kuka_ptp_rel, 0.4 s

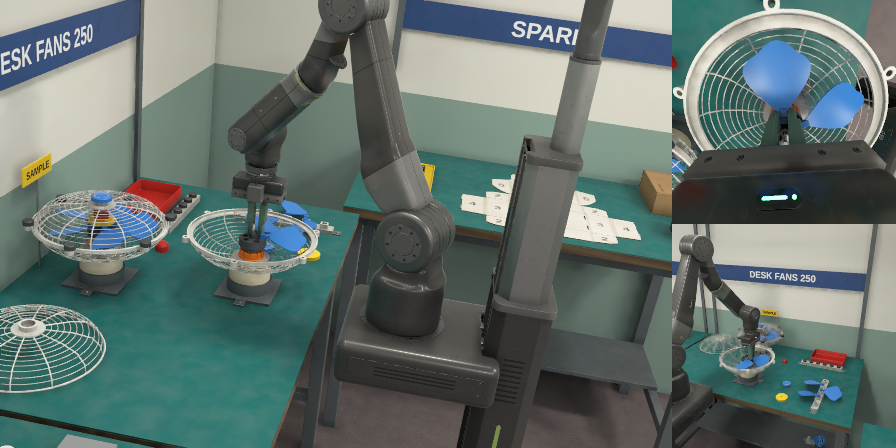R joints 21 32 105 1 43 70, 406 -199 139, 0 1 -100, -100 2 0, 11. Torso joints 491. Base. Camera 60 1419 865, 10 -92 -39, -98 -15 12

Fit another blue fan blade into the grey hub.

PTP_REL {A1 1.43, A2 0.59, A3 -1.50, A4 3.24, A5 2.03, A6 -3.68}
GRIP(0.0)
